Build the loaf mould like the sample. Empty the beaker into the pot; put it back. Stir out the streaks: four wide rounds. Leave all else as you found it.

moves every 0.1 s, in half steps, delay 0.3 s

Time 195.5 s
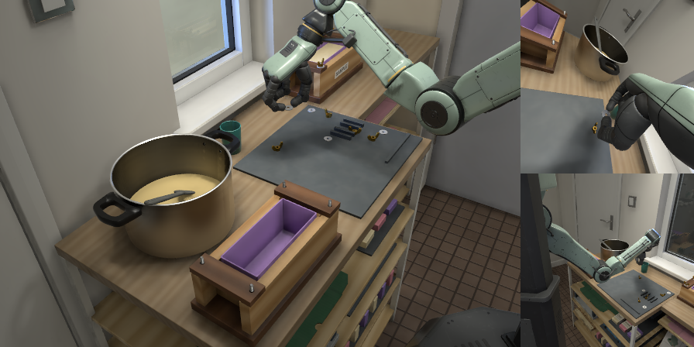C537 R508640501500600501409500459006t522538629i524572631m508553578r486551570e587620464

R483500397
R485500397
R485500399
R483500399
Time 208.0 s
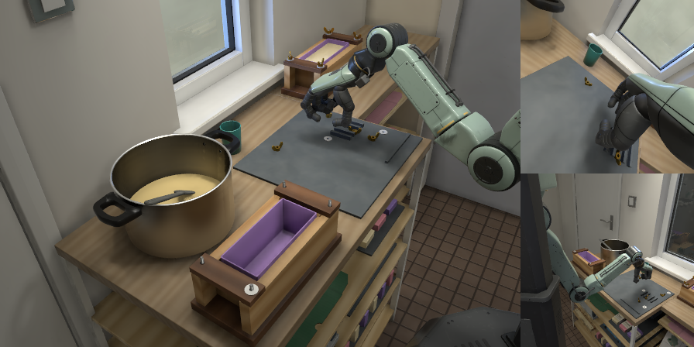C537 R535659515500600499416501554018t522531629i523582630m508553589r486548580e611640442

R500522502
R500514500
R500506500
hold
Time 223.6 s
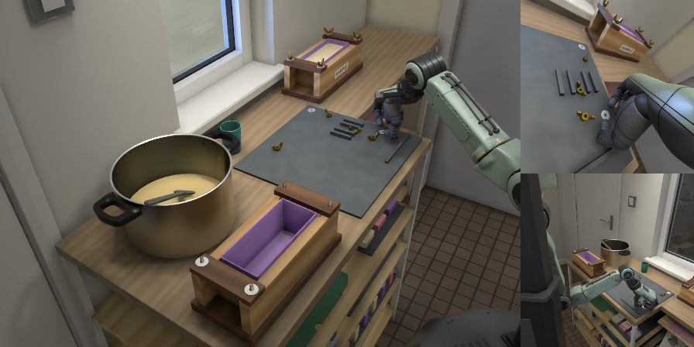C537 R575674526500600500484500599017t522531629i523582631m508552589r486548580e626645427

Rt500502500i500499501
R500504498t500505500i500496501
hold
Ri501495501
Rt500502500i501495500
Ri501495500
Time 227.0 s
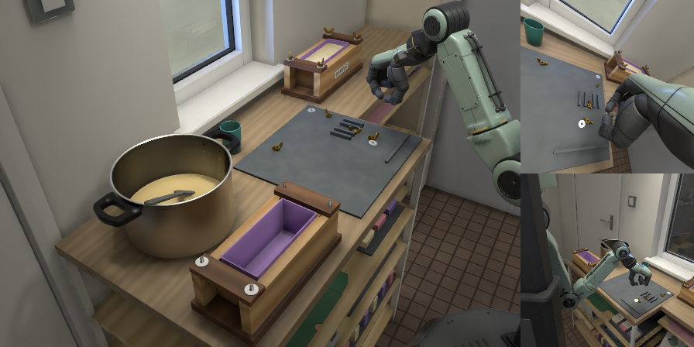C537 R568642512500600501451499587000t523542628i525568630m508553580r487550571e621644435

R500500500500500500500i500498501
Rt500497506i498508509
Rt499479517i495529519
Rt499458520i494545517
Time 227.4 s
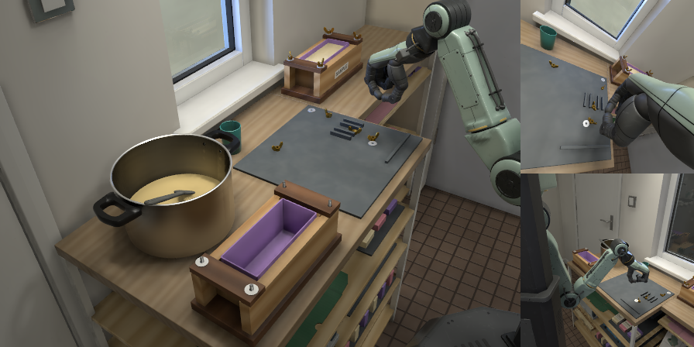C537 R567641510500600500448500585000t522546629i525564631m508552589r486549580e620643435

Rt498451513i496549507
Rt498463504i500531500
Rt499478498
Rt500490498i501506499
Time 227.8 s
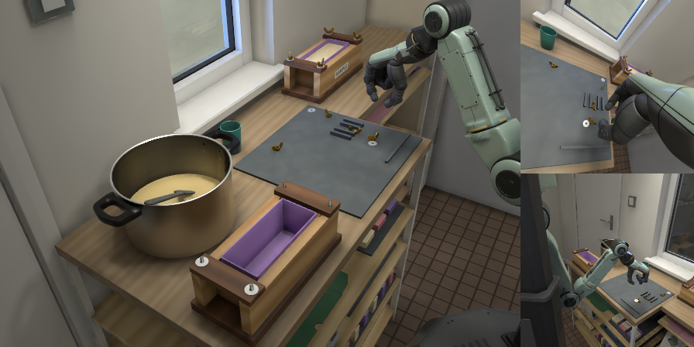C537 R567641510500600500448500585025t521528645i520591650m508552589r486549580e620643435

hold
hold
R501508506500502500500t500502501i500498501
R503520514500504500500t500506501i500494501
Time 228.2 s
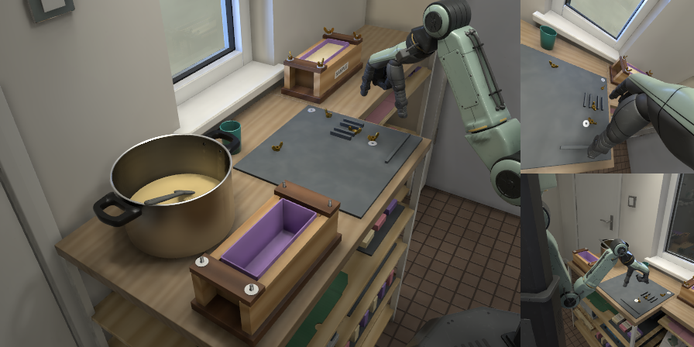C537 R567641510500600500448500585079t520489648i520623649m508552589r486549580e620643435

R505536526500508500500t500509501i500491501
R506550533500510500500t500511500i500490500
R506552533502510500500i500490500
R505546528502508500500t500506499i500490500
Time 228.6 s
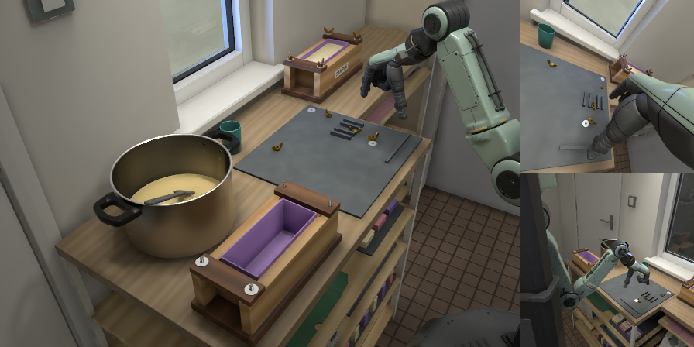C537 R567643512500600500449500586078t520489648i520621650m508552589r486549580e621644435

R503536518t499504499i499490500
R501528508500502502500t499507500i499489500
R501522504t500510500i500489500
R500518502t500510500i500489500
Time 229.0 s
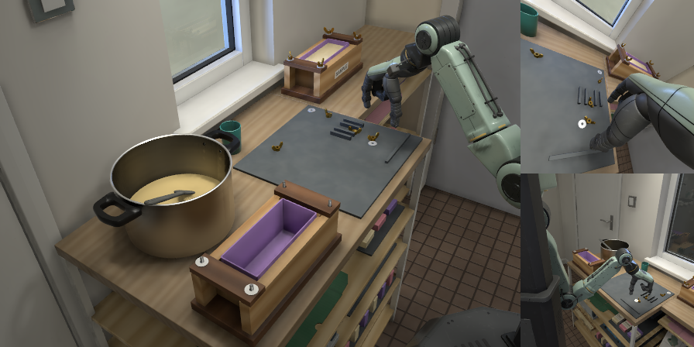C537 R569654518501600500455501589060t520501649i520608650m508552589r486549580e623644433

Rt500510500i500489500
Rt500510500i500489500
Rt500510500i501489500
Rt500510500i501489500
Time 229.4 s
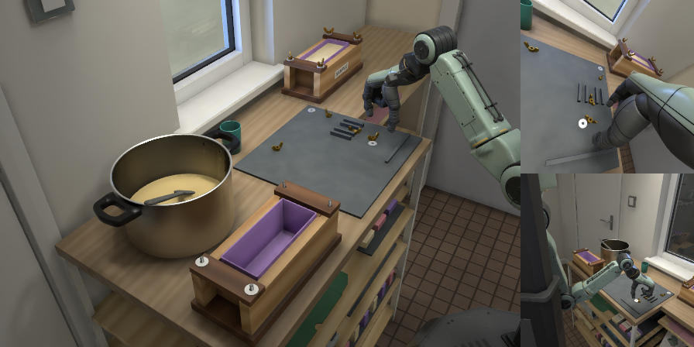C537 R569659520500600500456500590043t520511649i519594650m508552589r486549580e624645431

Rt500510500i501494500
Rt500511500i501494500
Rt500511500i500495500
Rt500501499i500497499
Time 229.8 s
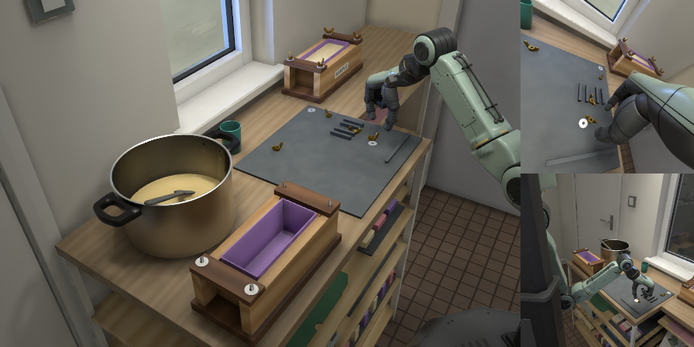C537 R569659520500600500456500590025t519522649i520581650m508552589r486549580e624645430

Rt501504499i501493499m500500498r500500498
Rt500502500i500499500m500500501r500499500
hold
Rt500504500r500500501
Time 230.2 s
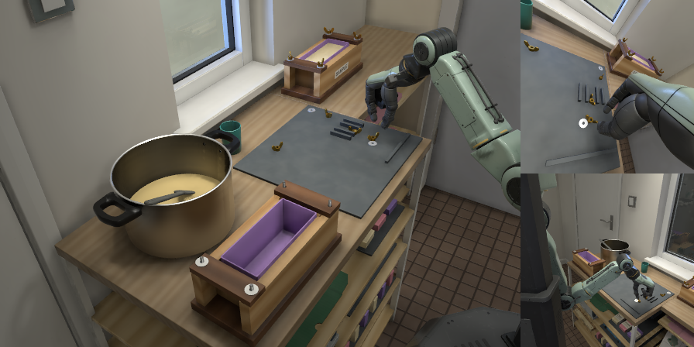C537 R569659520500600500456500590010t519534649i521574650m508552589r486549580e624645430

Rt500502499i500499499m499500500
Rt500506498i501494498m500500497r500501497
Rt500501500i500501500m500500499r500500501
Rm500500501r500500501
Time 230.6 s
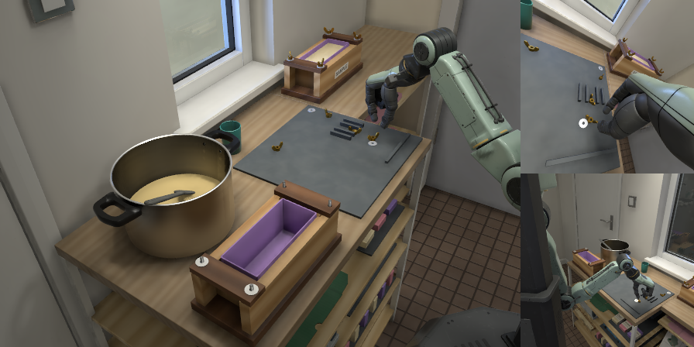C537 R569659520500600500456500590007t520537649i521573650m508552590r486548580e624645430

R500502500m500500502
R502514498500502500500m500500501
R501526496
R501536496
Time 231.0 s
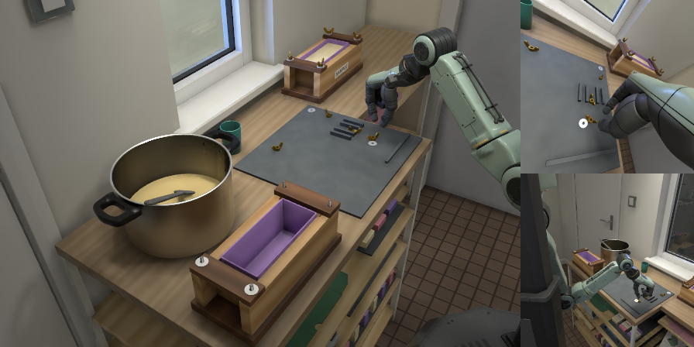C537 R569659520500600500456500590005t520539648i521573650m508552589r486548580e624645430

R500540498
R500532500
R500520500
R500510500
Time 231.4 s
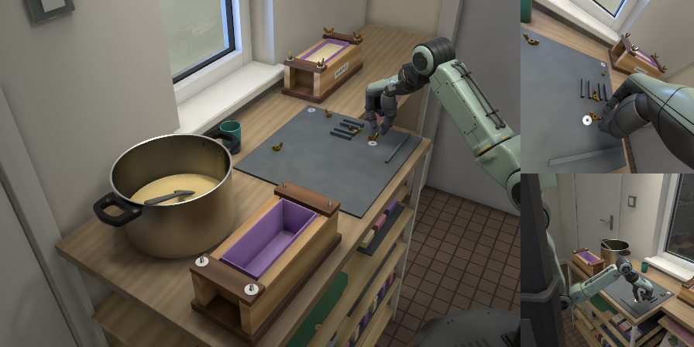C537 R569666519500600500457500590006t520538648i521573650m508553590r486548580e626645428

hold
hold
Rt500501500
Rt500504500i500497500
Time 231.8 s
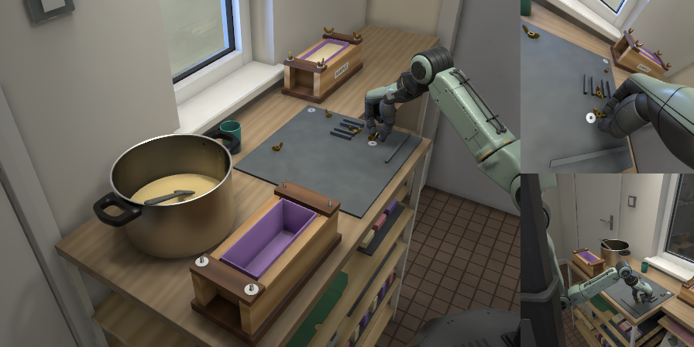C537 R569670519500600500457500590005t520538648i521573650m508553590r486548580e627646426

hold
Rt500504500i500496500
Rt500504500i501496500
Rt500504500i501495500
Rt500504500i501495500
Rt500504500i501494500
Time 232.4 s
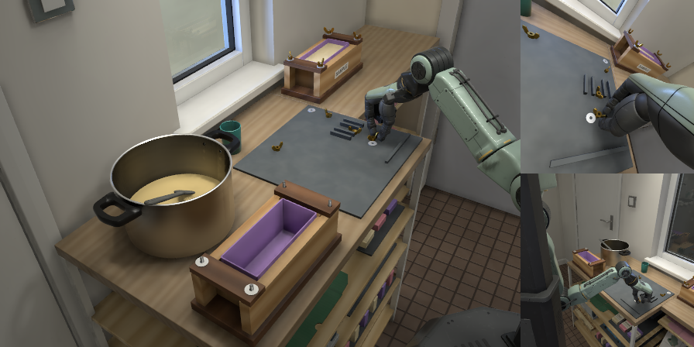C537 R569670519500600500457500590001t520542648i521571650m508552590r486548580e627646426

Rt500504500i501494500
Rt500504500i501494499
Rt500502499
Rt500505498i501492497m500500497r500500498
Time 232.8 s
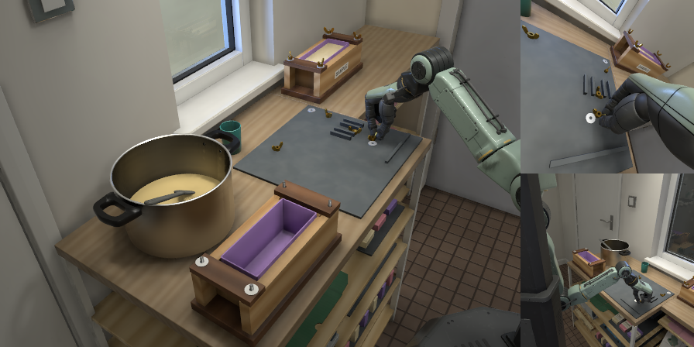C537 R569669519500600500457500590000t520546649i522568651m508552590r486548580e627646426

Rt501509496i502488495m500499496r500500496
hold
Rt501510497m500500496r500500496
Rm500500496r500500497
